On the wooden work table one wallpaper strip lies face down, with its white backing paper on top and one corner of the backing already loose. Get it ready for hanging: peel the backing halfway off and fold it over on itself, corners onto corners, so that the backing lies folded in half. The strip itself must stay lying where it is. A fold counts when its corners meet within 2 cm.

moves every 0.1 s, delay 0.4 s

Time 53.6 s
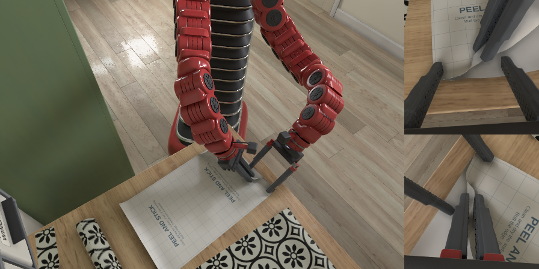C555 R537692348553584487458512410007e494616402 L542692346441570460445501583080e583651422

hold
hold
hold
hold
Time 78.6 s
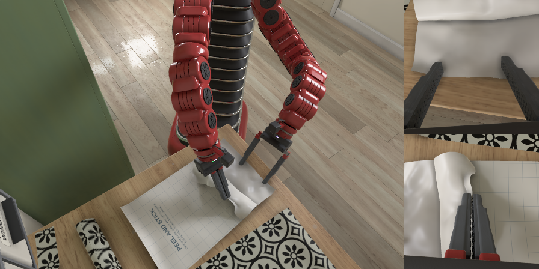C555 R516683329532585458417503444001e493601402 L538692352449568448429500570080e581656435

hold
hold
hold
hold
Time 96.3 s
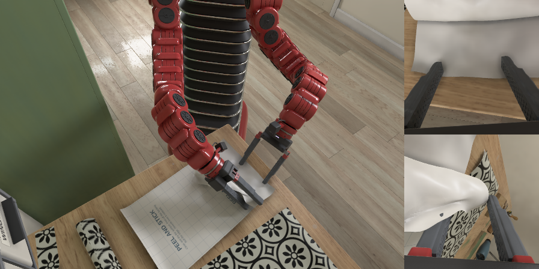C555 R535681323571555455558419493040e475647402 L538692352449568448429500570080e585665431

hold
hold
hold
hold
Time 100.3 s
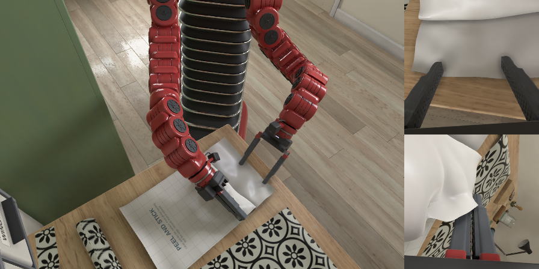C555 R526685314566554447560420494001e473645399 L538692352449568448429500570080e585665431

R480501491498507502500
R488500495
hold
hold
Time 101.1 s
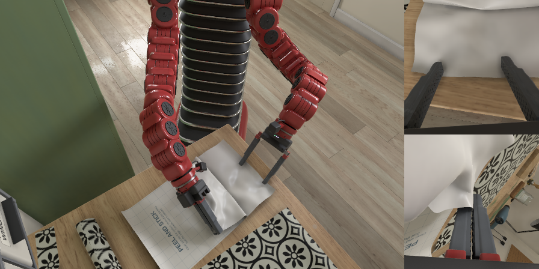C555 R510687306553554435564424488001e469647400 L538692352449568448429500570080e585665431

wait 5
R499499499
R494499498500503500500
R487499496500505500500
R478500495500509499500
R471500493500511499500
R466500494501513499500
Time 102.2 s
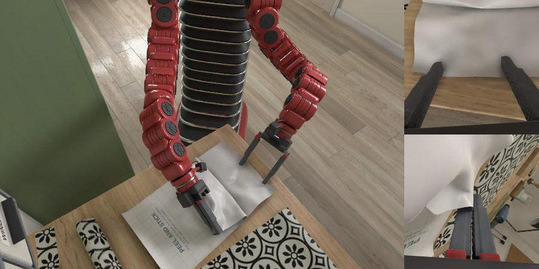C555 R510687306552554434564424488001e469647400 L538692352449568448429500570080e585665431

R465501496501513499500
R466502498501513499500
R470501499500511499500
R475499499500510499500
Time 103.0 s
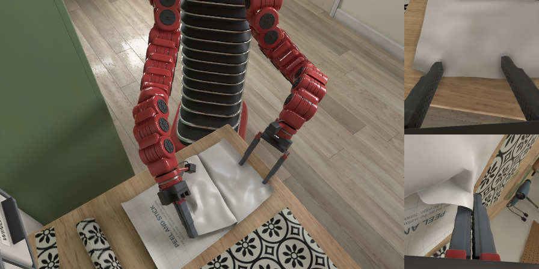C555 R491687303537554424557423473001e465651405 L538692352449568448429500570080e585665431

hold
R500500500
hold
hold
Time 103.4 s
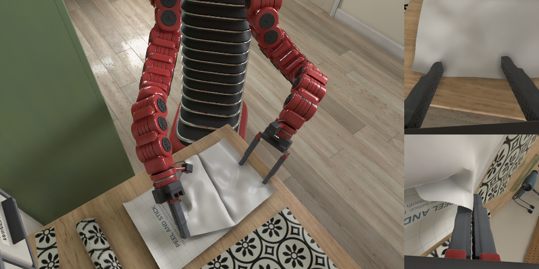C555 R489687303534554423556423470001e464652406 L538692352449568448429500570080e585665431

hold
R500501500
hold
hold
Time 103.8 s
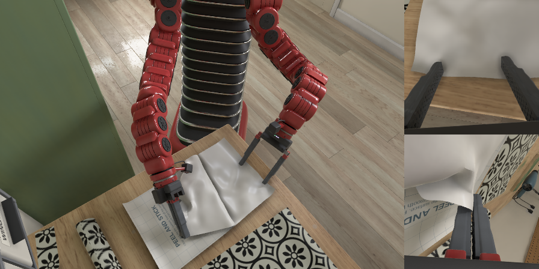C555 R489687303534554423556423470001e464652406 L538692352449568448429500570080e585665431

hold
hold
hold
hold
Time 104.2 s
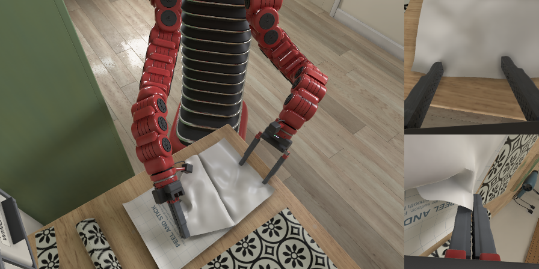C555 R489687303534554423556423470001e464652406 L538692352449568448429500570080e585665431

hold
hold
hold
hold
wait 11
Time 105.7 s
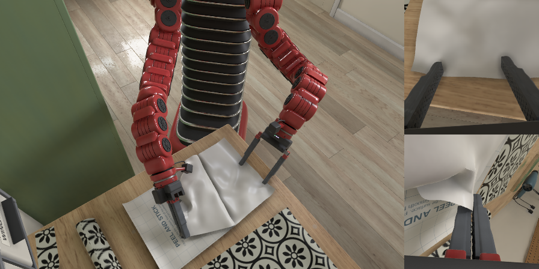C555 R489687303534554423556423470001e464652406 L538692352449568448429500570080e585665431

hold
hold
hold
hold
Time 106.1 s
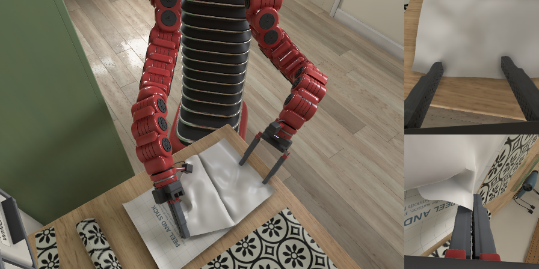C555 R489687303534554423556423470001e464652406 L538692352449568448429500570080e585665431

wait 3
R499498500500500500526
R497497499500501499500
R487495496501503498500
R478492495501507496500
R475480504501511493500
R480466517500514491500e487501523
R489457531498515490500
R498455541497515490500
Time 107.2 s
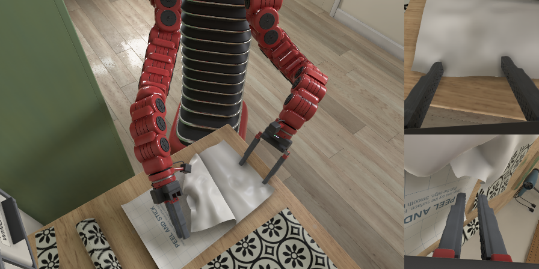C555 R487686303533554423555422469023e464652406 L538692352449568448429500570080e585665431

R506467551496513491500
R511482558495512491500
R514494563495510491500
R515499565495509490500e477517549
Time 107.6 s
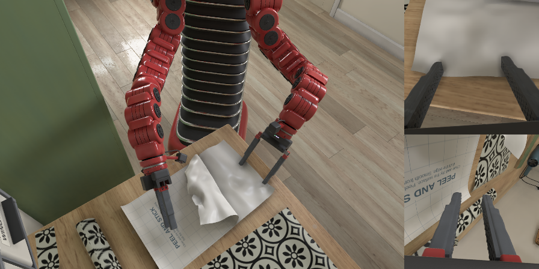C555 R479674310524550417539417461027e457652415 L538692352449568448429500570080e585666431

R515501566495509490500e485521548
R512501566495510490500
R511499566495510491500
R509498563495510491500
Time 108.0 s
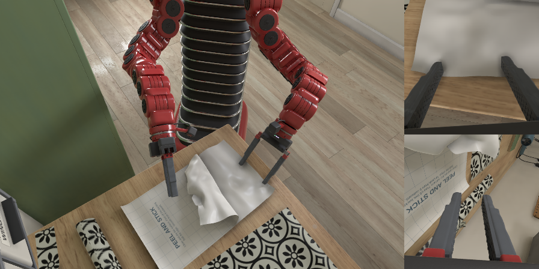C555 R481670327516544412528412461027e449654427 L538692352449568448429500570080e585666431

R507500552495508492500e507522541
R505503540496507494500e506517533
R504506532496505496500
R505507528497505497500e516523529
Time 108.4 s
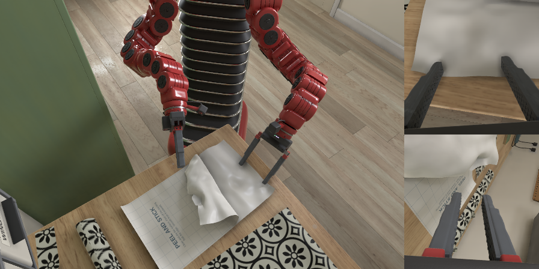C555 R486670351510537408514408464027e447664447 L538692352449568448429500570080e585665431

R505511529497505497500e529535539
R504516533496505497500e531537546
R502521535496506498500
R501520531496505498500
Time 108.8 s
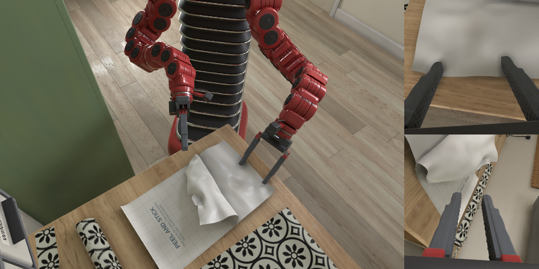C555 R487672363505532406506405468027e449670457 L538692352449568448429500570080e585665431

R501514523497504499500
R501507513
hold
hold
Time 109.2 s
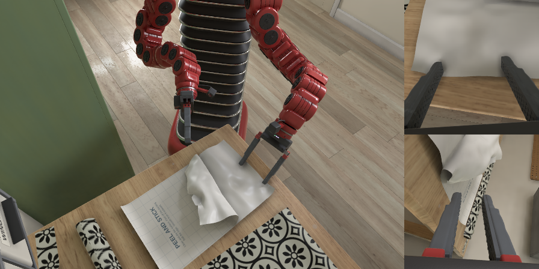C555 R489678374501528404501404472027e457680471 L538692352449568448429500570080e585665431

hold
hold
R501502496500497497508
R502503492500495494500
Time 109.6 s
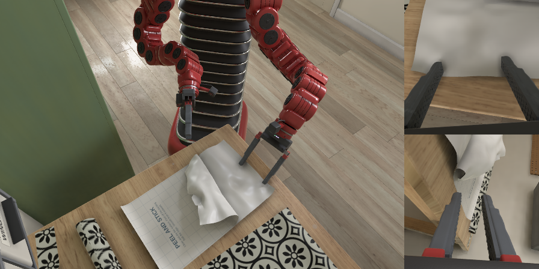C555 R489679377499527404500404473027e457682475 L538692352449568448429500570080e585665431

R503505487500492489500
R503506485500490486500
R503507483500488484500
R503507483499487484500
R502507484499488485500
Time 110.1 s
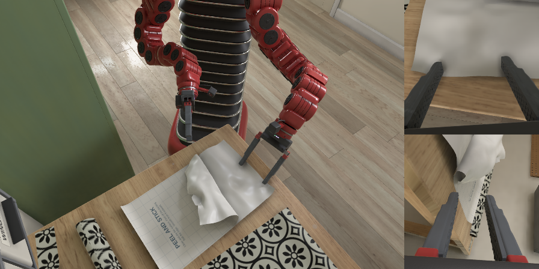C555 R489680376503527404497404473035e457682475 L538692352449568448429500570080e585665431

R501505486499489486500
R500504488500491488500
R499503490500494490500
R500501494
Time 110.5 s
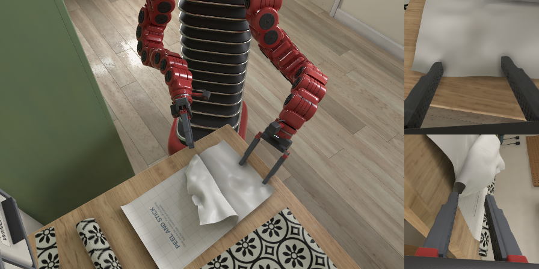C555 R491683369522524405484405472035e451683474 L538692352449568448429500570080e585665431

R500501497500498497500
hold
hold
hold
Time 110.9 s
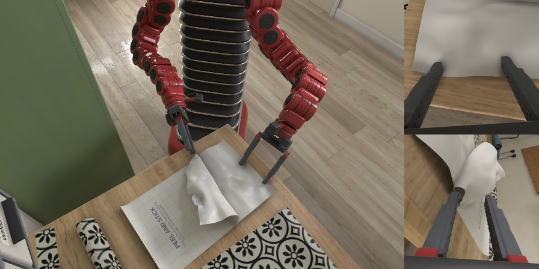C555 R491684366532521408475408471035e445682471 L538692352449568448429500570080e585665431

hold
R501499497
R502499492
R503499488
R505499486
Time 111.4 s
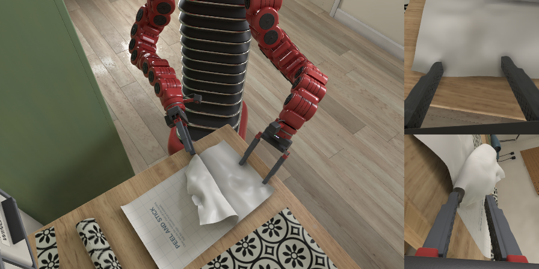C555 R491684366533520408475408470035e444681471 L538692352449568448429500570080e585665431

R506498485499500501500
R507498486499500502500
R504498489
hold
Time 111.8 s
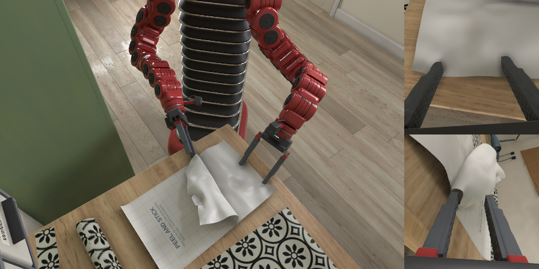C555 R492684362533521408475408470035e445681468 L538692352449568448429500570080e585665431

hold
R500500500
hold
hold
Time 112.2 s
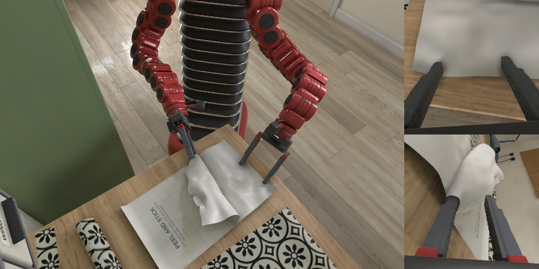C555 R493683359533520408476407471035e447681464 L538692352449568448429500570080e585665431

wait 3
R499497498498500504500
R498494496497500509500e496494493
R500493490497501514500
R502494484497503516500
R505496479498505517500
R504499478499506516500
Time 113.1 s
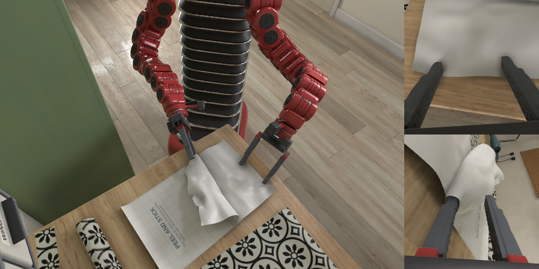C555 R493683358532520408478407472035e447681463 L538692352449568448429500570080e585665431

R504499483499504511500
hold
hold
hold
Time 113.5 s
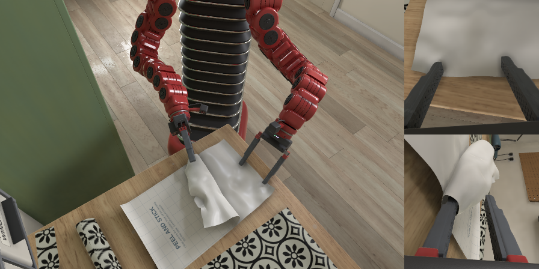C555 R494682353526522406494403475035e451680457 L538692352449568448429500570080e585665431

hold
hold
hold
hold
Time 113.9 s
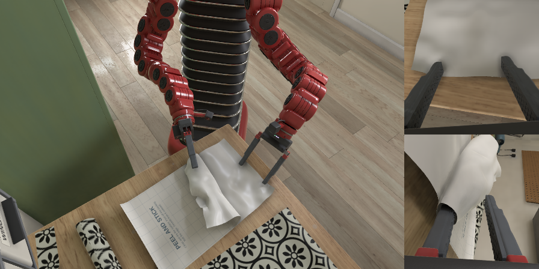C555 R494682350522523405500403476035e453679455 L538692352449568448429500570080e585665431

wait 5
R499503500500501502473
R498507498500501504500
R493508495499503505500
R487506492499504504500
R482503490501506502500
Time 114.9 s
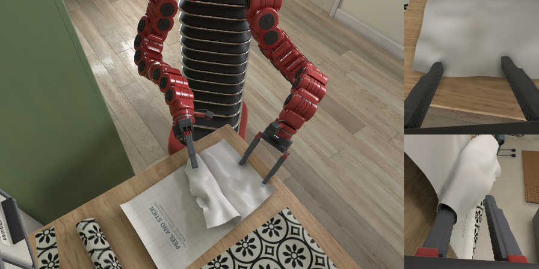C555 R495682350521523405500403476035e454680455 L538692352449568448429500570080e585665431

R479502490502508501500
R478501490502508501500e502498494
R479500491501507501500e501498495
R485499494500505500500e500499496
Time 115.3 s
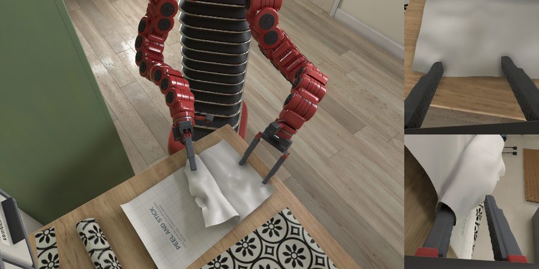C555 R492684348518523404504403477035e455681454 L538692352449568448429500570080e585665431

R492499497500503500500
hold
hold
hold
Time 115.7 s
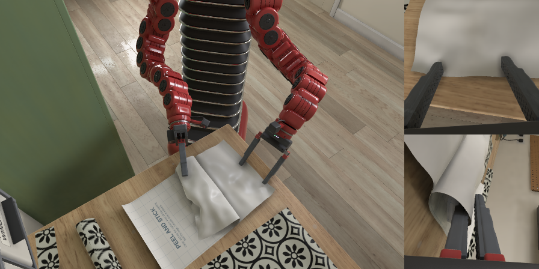C555 R485684345510525404503403475007e455680453 L538692352449568448429500570080e585665431

hold
hold
hold
hold
hold
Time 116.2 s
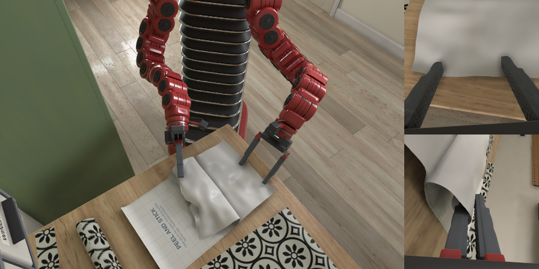C555 R484684345508525404502403475007e455680452 L538692352449568448429500570080e585665431

hold
R494500497500502500500
R489500495500504500500
R484500494501506500500
R483500494502506500500
R484500495502505500500
R487500496501504500500
hold
R496500499500502500500
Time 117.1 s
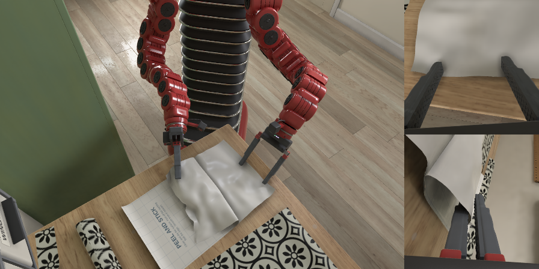C555 R481684343504526403501403474007e456680451 L538692352449568448429500570080e585665431

hold
hold
hold
R501499500500500500495
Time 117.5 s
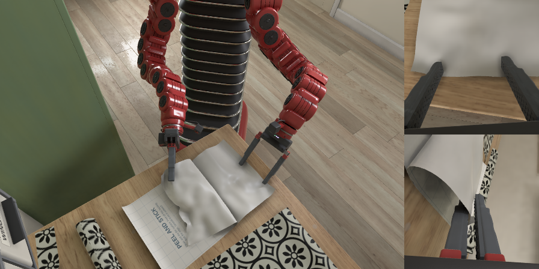C555 R477684342500527404500404473007e456680451 L538692352449568448429500570080e585665431

hold
hold
hold
hold
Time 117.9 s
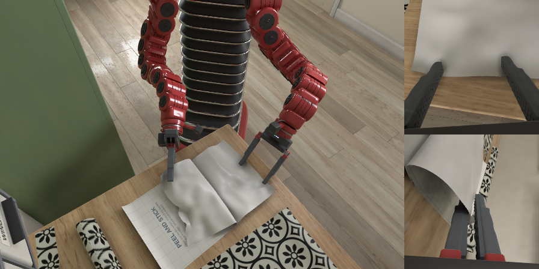C555 R477685342499527404500404473007e456680451 L538692352449568448429500570080e585665431

hold
R499500499
R496502495501498501500
R493503490502496502500
R489505484503494503500
R485505479504492504500
R483505475504491504500
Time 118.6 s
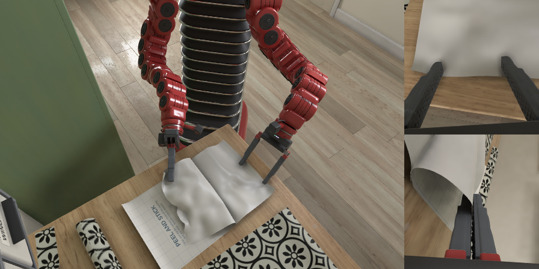C555 R477685341500527404500404473001e456680450 L538692352449568448429500570080e585665431

R481503473504491503500e472471476
R482500474504492503500
R483499477503494502500
R485498481502495502500
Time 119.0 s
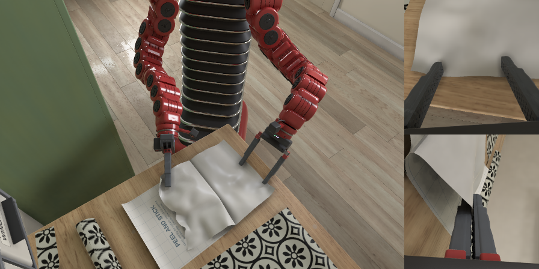C555 R474686337504530405504405470001e451677447 L538692352449568448429500570080e585665431

R488497485
R490498490
R494498494500500501500
hold
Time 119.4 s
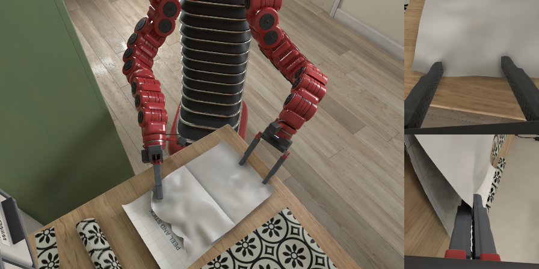C555 R469687328514534407511406467001e443667438 L538692352449568448429500570080e585665431

R499499499500500500500
hold
hold
hold
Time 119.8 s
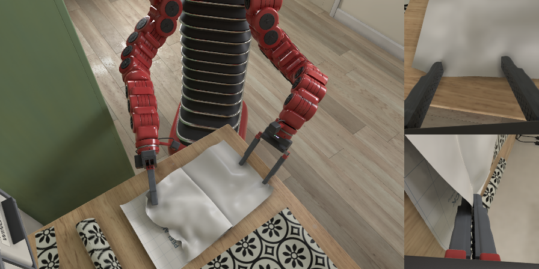C555 R466687325515535408513407467001e442665436 L538692352449568448429500570080e585665431

hold
hold
hold
hold
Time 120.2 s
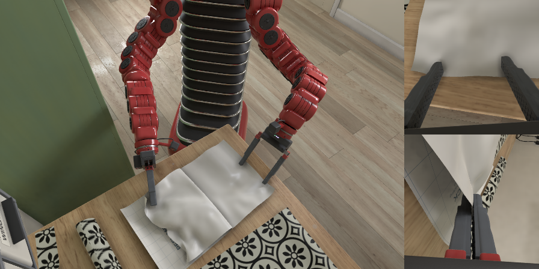C555 R466687325516535408513407467001e442665436 L538692352449568448429500570080e585665431

hold
hold
R500498500500500500526
R500497499
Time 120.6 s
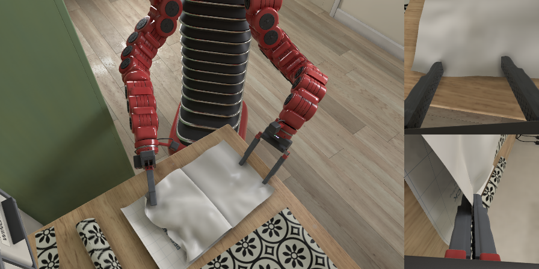C555 R466687325516535408513407467001e442665436 L538692352449568448429500570080e585665431

R499496498
R497497496
R492498490500502500500
R486498483501505499500
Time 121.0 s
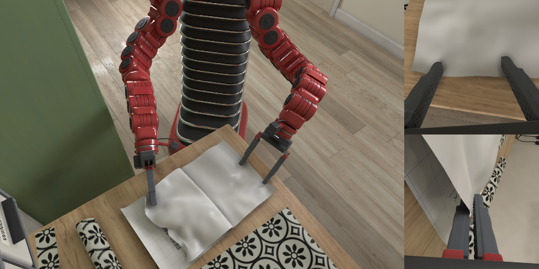C555 R466687325516535408513407467011e442665436 L538692352449568448429500570080e585665431

R483496475501508496500
R482494470503509492500
R487490470505508487500
R496487475506505483500
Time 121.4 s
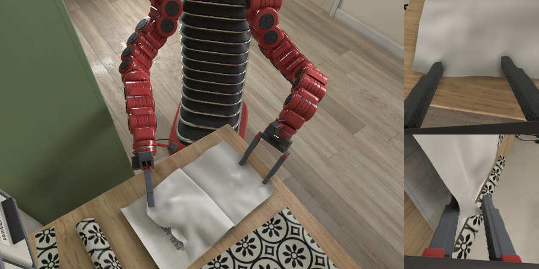C555 R464686322514535408512407466027e443664434 L538692352449568448429500570080e585665431

R503486479508502481500
R510486482508500480500
R514488484509499481500
R518490486509498481500
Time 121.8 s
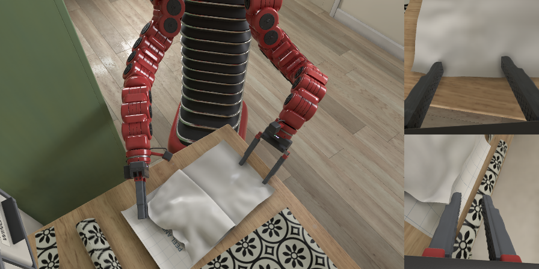C555 R459684314511537408500407463027e447663428 L538692352449568448429500570080e585665431

R518493487510497481500
R518493488510497481500
R518493489509497482500
R516493491508497484500
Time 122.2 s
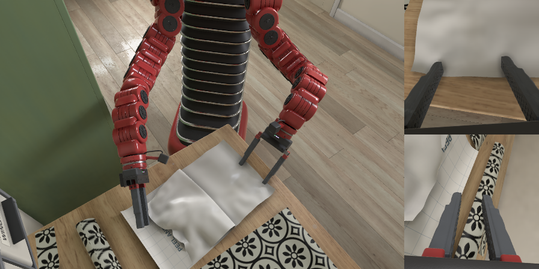C555 R463680307520543412478414453027e450657417 L538692352449568448429500570080e585665431

R513495493507498487500
R510494494505498490500
R506498497504499494500
R504498498
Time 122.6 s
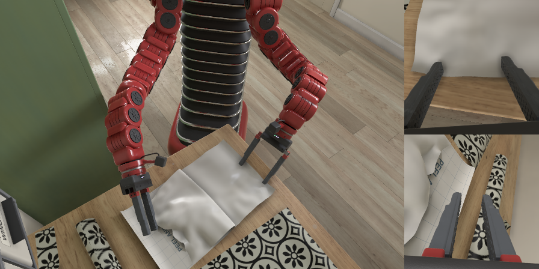C555 R468678303532546417463426444027e451651409 L538692352449568448429500570080e585665431

hold
hold
hold
hold
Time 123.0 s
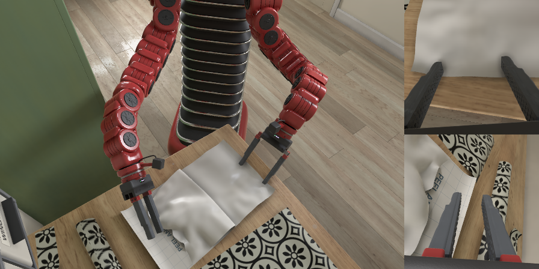C555 R471677302538546420458432440027e452648406 L538692352449568448429500570080e585665431

hold
R500499500e500501499 Le498504498
Re500503499 L500508502e499507496
Re500506499 Le500509494
Re500508499 Le501511493
Re500510499 Le501512492
Re500510498 Le501513491
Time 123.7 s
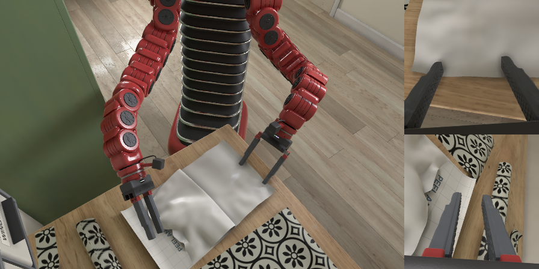C555 R471677302538547420458432440027e452647406 L538692352449568448429500570080e585666431

Re500510498 Le501513491
Re500509498 L500509501e501513492
Re500508498 Le501511493
R500501501
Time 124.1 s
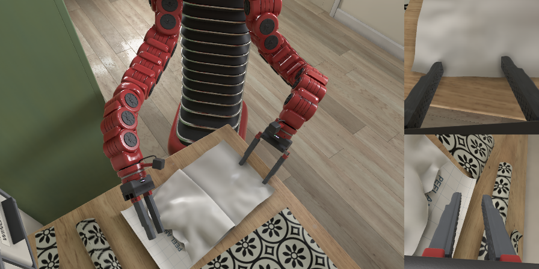C555 R471677302538547420458432440027e452651406 L538692352449568448429500570080e586669429

hold
hold
R500500500
hold
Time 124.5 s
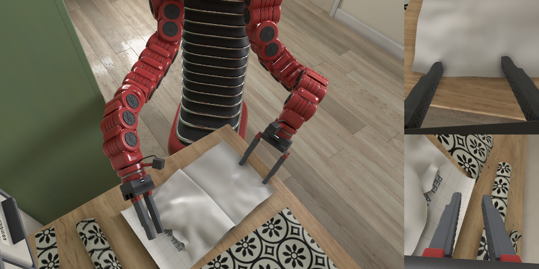C555 R471677302538547420458432440027e452653405 L538692352449568448429500570080e587672427

hold
R500501499503504496472
R501501497505509493500
R502502496508514490500
R501502495510517489500
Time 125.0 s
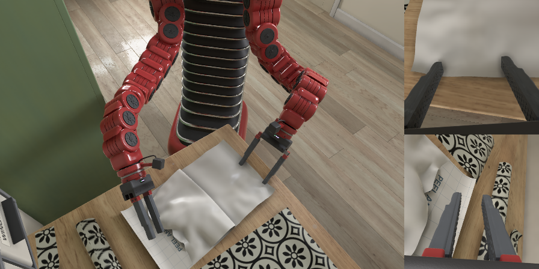C555 R471677302538547420458432440027e452654405 L538692352449568448429500570080e587672426

R501502495511518488500
R501502495511519487500
R501504496511519487500
R501503496511519487500
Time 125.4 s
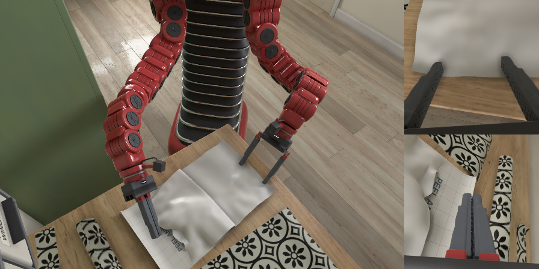C555 R471678301534549420447439441000e454652405 L538692352449568448429500570080e587672426

R502504496512519487500
R502505497512519487500
R503505498512519488500e516454485 Le499502499
R505504498512518488500e512465486
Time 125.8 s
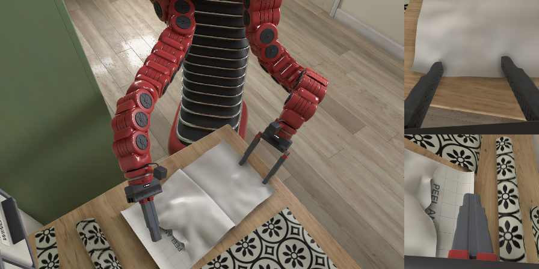C555 R471679299525555420426457448000e465642402 L538692352449568448429500570080e587672426

R504503497512518488500e508476486
R503504497511518488500e503482486
R501511496510518488500e501490486 Le497502498
R499518496509518489500e501500486
